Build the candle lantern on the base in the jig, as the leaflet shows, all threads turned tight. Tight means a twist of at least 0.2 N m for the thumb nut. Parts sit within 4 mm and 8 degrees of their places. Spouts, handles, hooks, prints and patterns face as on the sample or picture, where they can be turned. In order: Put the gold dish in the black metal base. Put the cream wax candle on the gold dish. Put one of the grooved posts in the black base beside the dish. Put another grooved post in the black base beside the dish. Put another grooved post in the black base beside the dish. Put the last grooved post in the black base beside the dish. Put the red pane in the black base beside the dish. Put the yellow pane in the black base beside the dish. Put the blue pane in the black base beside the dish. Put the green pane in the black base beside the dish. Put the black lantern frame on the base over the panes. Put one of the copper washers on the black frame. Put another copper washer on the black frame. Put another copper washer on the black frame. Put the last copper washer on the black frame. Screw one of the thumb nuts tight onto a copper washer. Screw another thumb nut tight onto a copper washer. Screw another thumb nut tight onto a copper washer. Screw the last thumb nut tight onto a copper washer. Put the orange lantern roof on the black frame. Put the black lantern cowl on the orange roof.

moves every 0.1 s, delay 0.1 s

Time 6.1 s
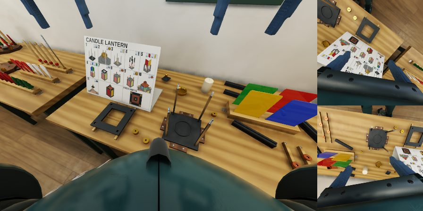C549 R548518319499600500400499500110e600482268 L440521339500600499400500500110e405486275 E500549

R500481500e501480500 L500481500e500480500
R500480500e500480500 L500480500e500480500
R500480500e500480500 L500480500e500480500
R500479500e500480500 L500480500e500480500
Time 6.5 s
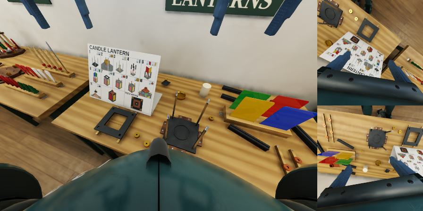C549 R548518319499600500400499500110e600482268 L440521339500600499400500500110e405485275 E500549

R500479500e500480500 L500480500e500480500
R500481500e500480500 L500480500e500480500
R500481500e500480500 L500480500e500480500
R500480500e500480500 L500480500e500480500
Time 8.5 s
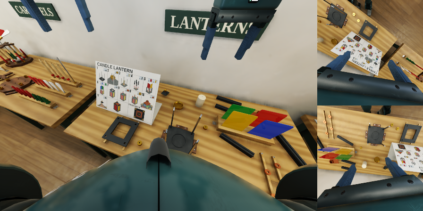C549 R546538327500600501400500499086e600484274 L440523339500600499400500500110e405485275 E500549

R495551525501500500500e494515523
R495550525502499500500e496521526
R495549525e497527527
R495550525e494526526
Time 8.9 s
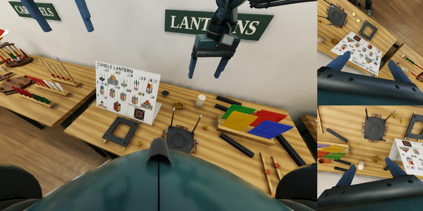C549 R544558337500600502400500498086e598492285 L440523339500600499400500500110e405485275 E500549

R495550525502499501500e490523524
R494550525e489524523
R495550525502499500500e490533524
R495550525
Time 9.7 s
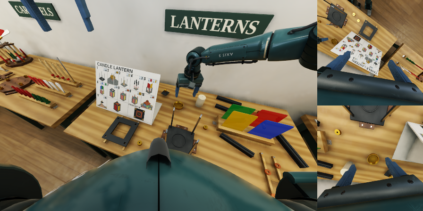C549 R540603359500600505400500496086e588519306 L440523339500600499400500500110e405485275 E500549

R495549526501500500500
R495547524502500500500
R496537519
R497525513
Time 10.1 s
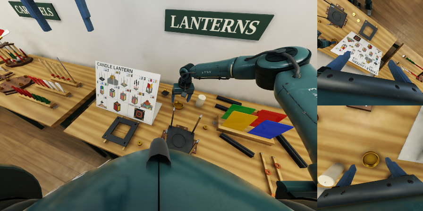C549 R538624369500600506400500496086e577536312 L440523339500600499400500500110e405485275 E500549

R498512507
hold
R500499501
hold
R501501501
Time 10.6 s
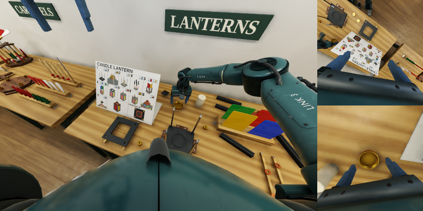C549 R537631373500600507400500495086e573542313 L440523339500600499400500500110e405485275 E500549

R502509502
R503517503
R502519502
R501517501
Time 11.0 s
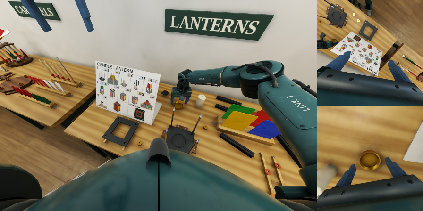C549 R538635374500600507400500496086e572546313 L440523339500600499400500500110e405485275 E500549

R500510500
hold
hold
R500500500500499500460
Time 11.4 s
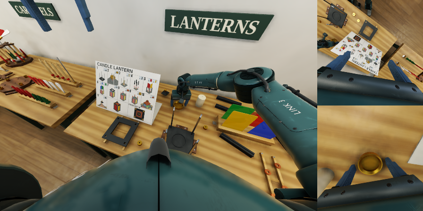C549 R538640374500600507400500495086e570549313 L440523339500600499400500500110e405485275 E500549

R500500500500499500460
R500500500500500500460
R500500500500500500460
R500500500500500500460
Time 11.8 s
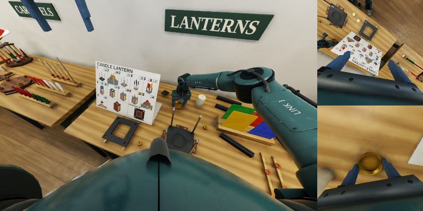C549 R538640374500600507400500495067e570549313 L440523339500600499400500500110e405485275 E500549

R500500500500500500490
R500500500500500500490
R500500500500500500490
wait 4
R500493500
R500485499
R500472495500501500500
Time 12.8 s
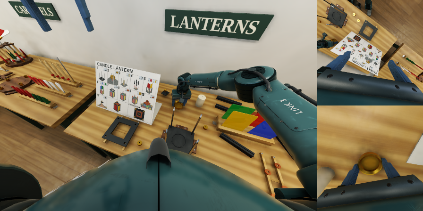C549 R538638374500600507400500495066e571548313 L440523339500600499400500500110e405485275 E500549

R499461489500502500500
R498453479500504500500
R497451469500506500500
R497452463499508500500
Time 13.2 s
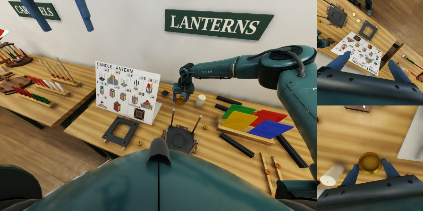C549 R537620367500600508400500499066e579535312 L440523339500600499400500500110e405485275 E500549

R496454461499509499500
R495454460499509499500
R495454459499509500500
R496456457499509500500
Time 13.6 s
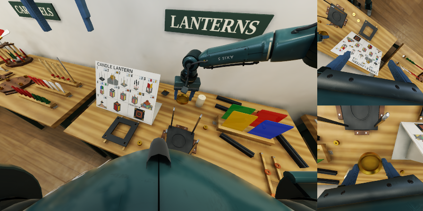C549 R535602352501600508401500511066e588517305 L440523339500600499400500500110e405485275 E500549

R496459455499509500500
R494464452499509500500e510471480
R493472449499508500500
R494486446499507499500
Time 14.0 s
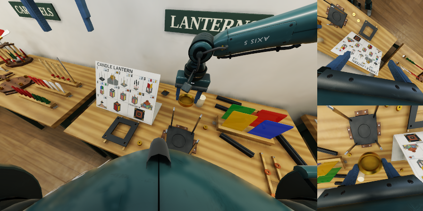C549 R532583330501600507403499525066e595504297 L440523339500600499400500500110e405485275 E500549

R494500448500506499500
R495512463500505500500
R497517480e495499503
R499513491
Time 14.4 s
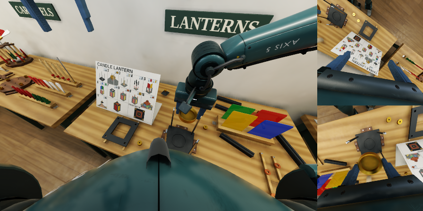C548 R530584311503600508406500533066e596499293 L440523339500600499400500500110e405485275 E500549

R499504497499501500500
hold
hold
R500511501
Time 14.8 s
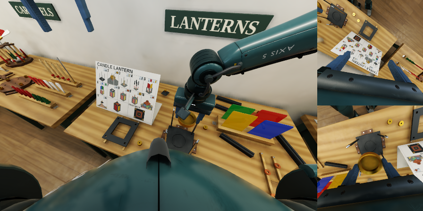C549 R530586310503600507406500534066e595499293 L440523339500600499400500500110e404485275 E500549

R500523501
R499533501
R499538502
R499540501500500501500
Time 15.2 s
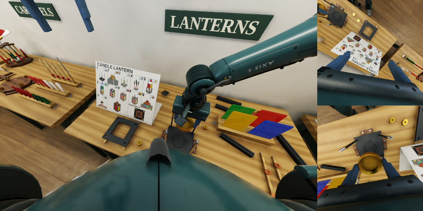C549 R529595310503600506406500534066e592503297 L440523339500600499400500500110e404485275 E500549

R499540501e498530515
R500540500e501536514
R500539500e502540512
R500537501e498534510
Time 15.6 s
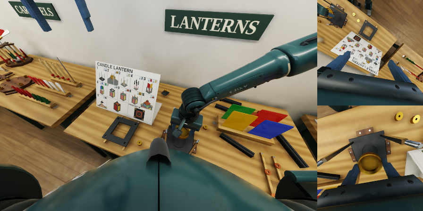C549 R529615310502600506406500534066e590516304 L440523339500600499400500500110e405485275 E500549

R499534500500500501500e501533506
R499526500e503530503
R500518500e503522501
R500510500e500509501
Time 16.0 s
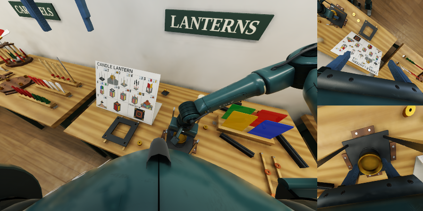C549 R529629310502600506406500534066e590532307 L440523339500600499400500500110e405485275 E500549

hold
hold
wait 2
R500501500
R500503499
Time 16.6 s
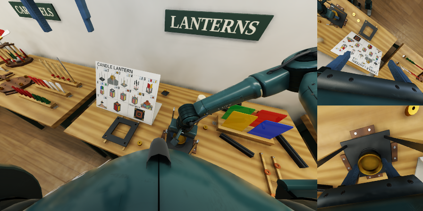C549 R529631310502600506406499534066e590534308 L440523339500600499400500500110e404485275 E500549

R500505499
R501505500
R501504500
R500504500
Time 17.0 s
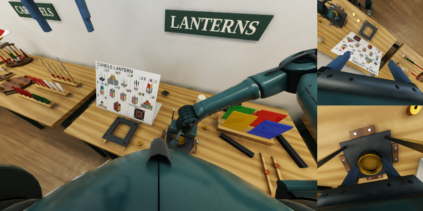C549 R529633310502600506406499534066e590535308 L440523339500600499400500500110e404485275 E500549

R500504500
R500504500
R500503500
R500503500e503508499
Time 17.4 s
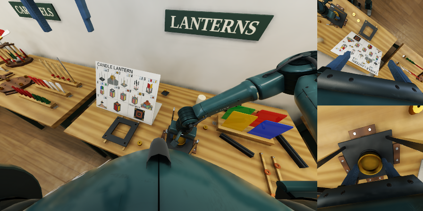C549 R530635310502600506406499534066e590537308 L440523339500600499400500500110e404485275 E500549

R500504500e504511498
R500504500e504510498
Re504508498
hold
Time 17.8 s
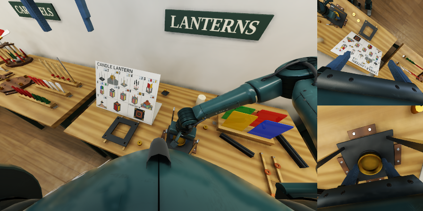C549 R530636310502600506406500534066e591540307 L440523339500600499400500500110e404485275 E500549

R500500500
hold
R500500500500500500518
hold
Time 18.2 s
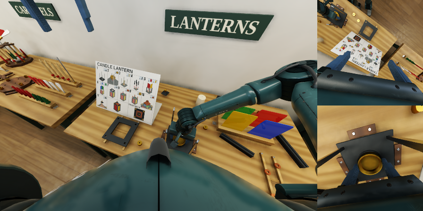C549 R530637310502600506406500534066e592541307 L440523339500600499400500500110e405485275 E500549

hold
R500500500
hold
hold
R500494500
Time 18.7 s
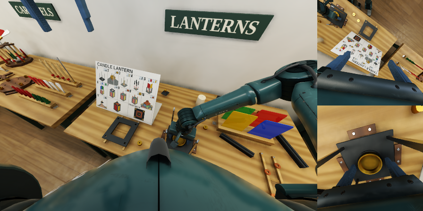C549 R530637310502600506406500534084e592541307 L440523339500600499400500500110e404485275 E500549

R500486499
R500474499
R501463500
R500452500e507466494
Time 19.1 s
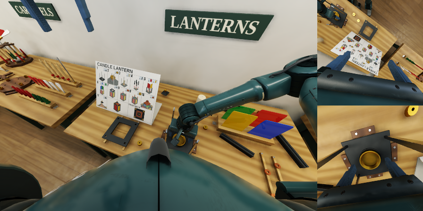C549 R530628310502600506406499534084e593538306 L440523339500600499400500500110e404485275 E500549

R500445500e508463491
R500443500
R501443500
R501445500
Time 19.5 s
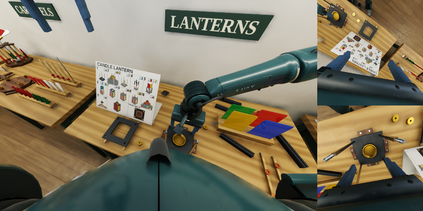C549 R529604310501600506406499534084e598523302 L440523339500600499400500500110e404485275 E500549

R502450503500500499500
R508461513
R516473525e513491487
R524487538e514500489
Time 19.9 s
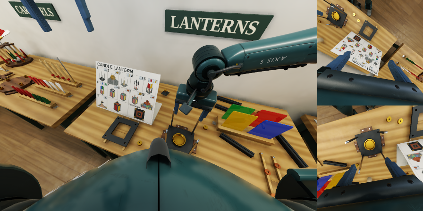C548 R532584314502600507406499534084e602513297 L440523339500600499400500500110e405485275 E500549

R529499546e513508493
R531509548e510512497
R531516547e506514501
R529523545e503516504
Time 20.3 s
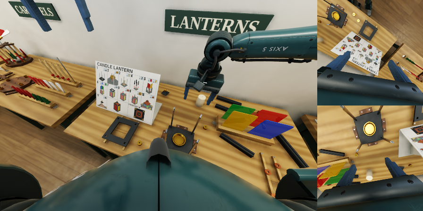C549 R545584333502600506406500534084e607515293 L440523339500600499400500500110e405485275 E500549

R528528544e499518507
R527531543e496517508
R526533542501499500500
R525534541
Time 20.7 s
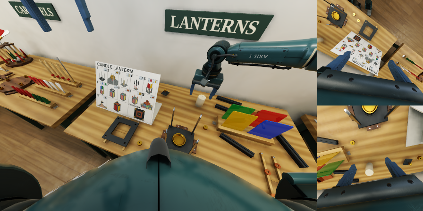C549 R558596352502600506406500534084e607523296 L440523339500600499400500500110e404485275 E500549

R525534541501500500500
R525534541
R524532538
R519526530
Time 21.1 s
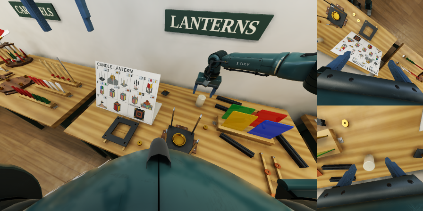C549 R570611370502600506406500534084e601533302 L440523339500600499400500500110e405485275 E500549

R513519522
R505510512
hold
hold
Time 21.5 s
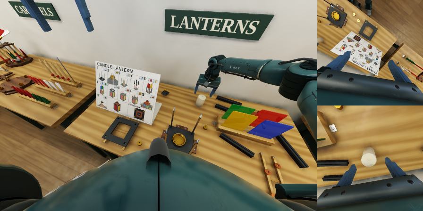C549 R574618377502600506406500534084e595540306 L440523339500600499400500500110e405485275 E500549

R500500500
R501502500501500500486
R502509499
R503517498
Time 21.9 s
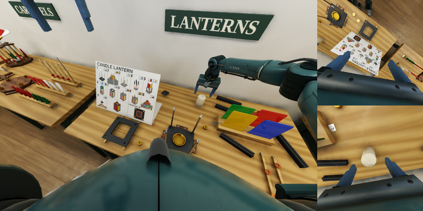C549 R575618377502600507406500533084e595540306 L440523339500600499400500500110e405485275 E500549

R503522499
R501522500
R499519500
R500514500
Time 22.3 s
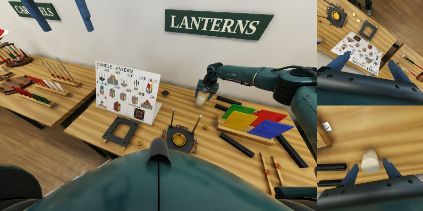C549 R575627377503600507406500533070e594545306 L440523339500600499400500500110e405485275 E500549

R500507500
hold
hold
R500500500500501500460
R500500500500501500460
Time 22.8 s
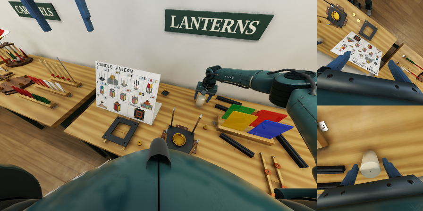C549 R575630377503600507406500534070e593547306 L440523339500600499400500500110e405485275 E500549

R500500500500500500460
R500500500500499500460
R500500500500500500460
R500500500500500500490
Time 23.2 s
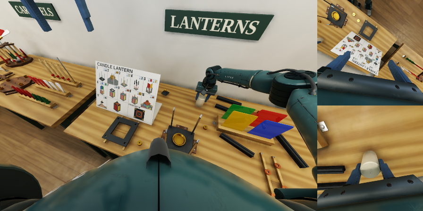C549 R575630377503600507406500534049e593547306 L440523339500600499400500500110e405485275 E500549

R500500500500500500490
R500500500500500500490
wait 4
R500493500
R500485499
R497473496
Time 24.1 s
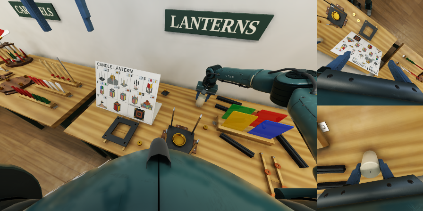C549 R575628377503600507406500534049e593547306 L440523339500600499400500500110e405485275 E500549

R493462489e515472494
R486456478
R479456469
R475459463
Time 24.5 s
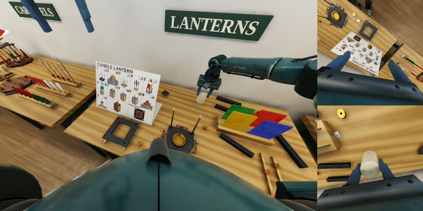C549 R571613370502600508406500534049e600536303 L440523339500600499400500500110e404485275 E500549

R474461461
R474462460499500500500
R473462460
R472463460e504477490
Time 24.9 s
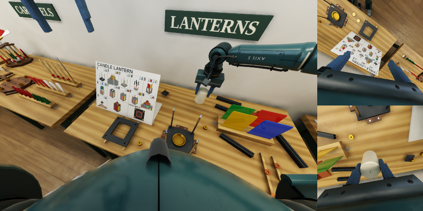C549 R559595353502600508406500534049e607525296 L440523339500600499400500500110e404485275 E500549

R472465459
R471469457
R469473455499500500500
R468481452
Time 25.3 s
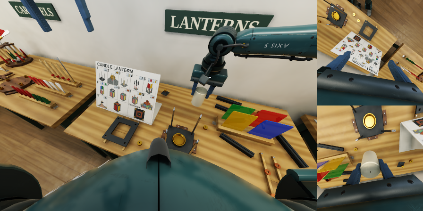C549 R546580335502600508406499534049e608516292 L440523339500600499400500500110e404485275 E500549

R467490452e488485503
R470501456e485487506
R474512463e483495510
R483528476e486507513
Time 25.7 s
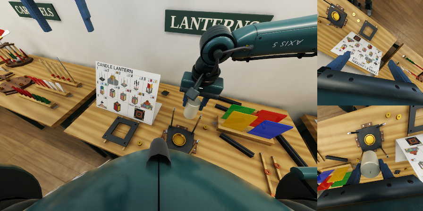C549 R534577317502600507406500534049e604510293 L440523339500600499400500500110e405485275 E500549

R492543489e490516514
R498554497e491523515
R500557500
R499552500
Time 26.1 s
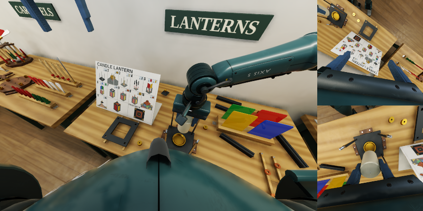C549 R530598311502600507406500534049e599516299 L440523339500600499400500500110e404485275 E500549

R499545500
R500533500
R500522500
R500511500
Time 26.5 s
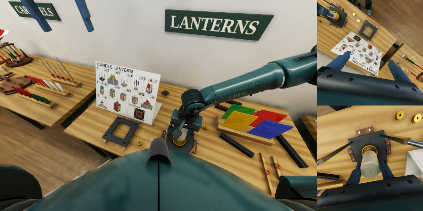C549 R530616311502600507406500534049e596527304 L440523339500600499400500500110e404485275 E500549

hold
hold
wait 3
R500501499
R500504499
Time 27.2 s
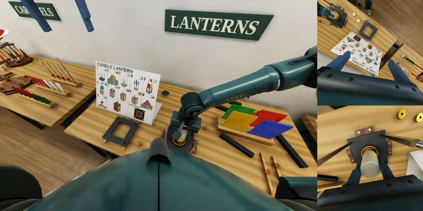C549 R530618311502600507406500534049e595529305 L440523339500600499400500500110e404485275 E500549

R500505499
R500504500
R500504500
R500504499
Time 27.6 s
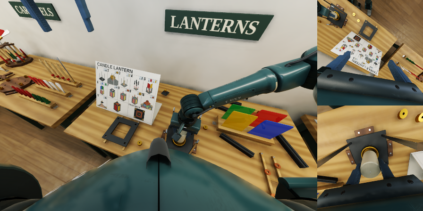C549 R530620310502600507406500534049e595530305 L440523339500600499400500500110e404485275 E500549

R500504499
R499504500
R500504500
R500504500
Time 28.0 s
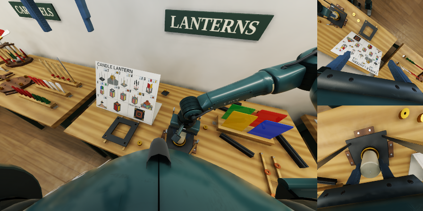C549 R529622310502600507406500534049e594532306 L440523339500600499400500500110e404485275 E500549

R500505500
R500505500e498500501
R500505500
R500505500
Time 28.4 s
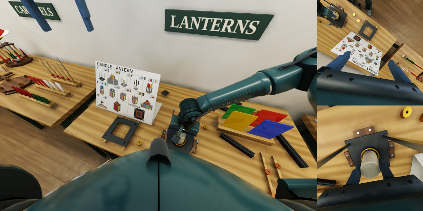C549 R530624310502600507406500534049e594532306 L440523339500600499400500500110e405484275 E500549

R500505500
R500505500
hold
hold
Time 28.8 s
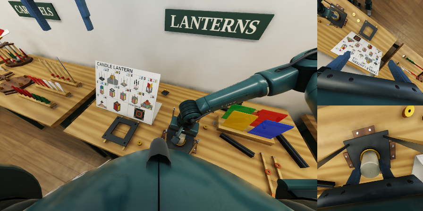C549 R530626310502600507406500534049e593533306 L440522339500600499400500500110e405485275 E500549

R500501500499500500519
hold
R500501500500500500500
hold
